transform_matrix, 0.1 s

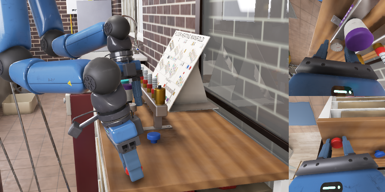R 338 -444 920, 25 4 -97, -17 99 0, 36. L 371 -178 996, 9 -25 -97, 93 36 0, 52. Base. Camera 245 -1114 1261, 17 95 -25, 98 -19 -2
right matrix: -0.954 -0.165 0.251 0.338 -0.160 0.986 0.043 -0.444 -0.255 0.001 -0.967 0.920; gripper: 0.036
left matrix: -0.345 0.934 0.089 0.371 0.901 0.356 -0.247 -0.178 -0.262 -0.005 -0.965 0.996; gripper: 0.052
base: 0.000 0.000 0.000

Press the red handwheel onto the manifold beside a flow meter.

right gripper: 0.026
left matrix: -0.344 0.935 0.089 0.371 0.901 0.355 -0.248 -0.178 -0.263 -0.005 -0.965 0.996
